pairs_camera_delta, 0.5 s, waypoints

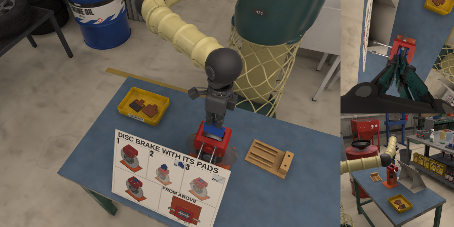R 142 23 758, 6 59 81, 42 -75 51, 5. Base. Camera 976, -6 -59 -80

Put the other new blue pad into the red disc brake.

position x=+1 y=+20 z=+29 rotation rx=+0.0 ry=-0.8 rz=-1.0 grip=-5 | base forward=+0 left=+0 turn_left=+0.0
